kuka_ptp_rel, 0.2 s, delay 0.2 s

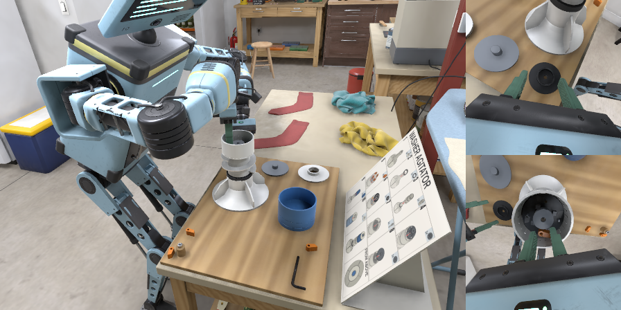R joints 119 27 -84 118 -84 96 71, 393 -72 982, 0 -1 -100, 35 -94 0, 27. L joints 84 63 -90 133 -124 35 4, 371 118 825, 23 -66 -72, -95 -33 0, 62. Torso joints 408. Camera 698 -890 1443, -29 81 -51, 95 31 -5

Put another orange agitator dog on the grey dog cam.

R: PTP_REL {A1 0.41, A2 2.06, A3 1.84, A4 -6.16, A5 -0.06, A6 3.32, A7 -22.94}
